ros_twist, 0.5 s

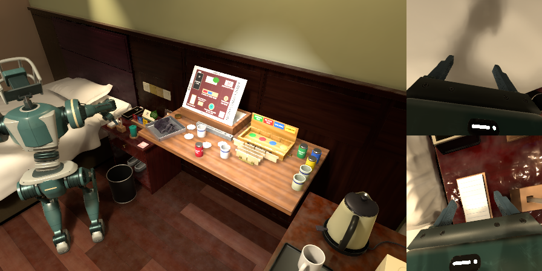R 582 -416 18, 22 -37 -90, -86 -51 0, 86. L 541 448 158, 42 1 -91, 1 -100 0, 90. Base. Camera -1529 -429 1239, 76 -31 -57, -37 -93 0

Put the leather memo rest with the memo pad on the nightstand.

right_twist: {linear: {x: -0.073, y: 0.057, z: 0.156}, angular: {x: 0.00, y: 0.00, z: -0.02}}
right_gripper: {position: 0.086}
left_twist: {linear: {x: 0.000, y: 0.000, z: 0.000}, angular: {x: 0.00, y: 0.00, z: 0.00}}
left_gripper: {position: 0.090}
cmd_vel: {linear: {x: 0.000, y: 0.000}, angular: {z: 0.000}}
